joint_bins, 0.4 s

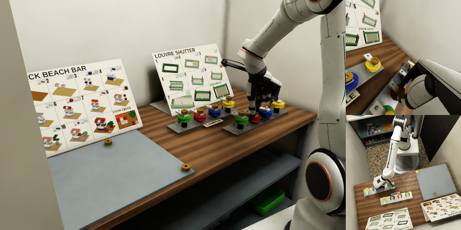R joints 20 15 108 -57 45 69, 598 -288 893, 2 0 -100, 37 -93 1, 9, tips 17 45 177, 24 87 179, 9 63 99, -14 59 89, -31 58 80. Torso joints 427. Base. Camera -155 471 1330, 81 -41 -41, -45 -89 -1

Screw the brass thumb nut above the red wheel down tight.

128 128 128 128 128 128 28 126 115 130 128 141 130 128 128 128 128 128 128 128 128 128 128 128 128 128
